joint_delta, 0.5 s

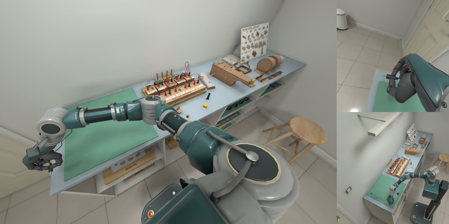R joints 67 3 -76 80 80 -57 4, 461 267 915, -27 15 -95, 34 94 6, 1, tips 18 34 106, 19 56 108, 7 45 63, -10 43 56, -22 42 51. Torso joints 681. Base. Head -36 52. Camera 116 -45 1396, 50 -36 -79, -58 -81 0

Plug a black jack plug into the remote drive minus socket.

R643492521619435417559499t501508497i502492496m500500499r500500500l500500500 B500500500 E500500
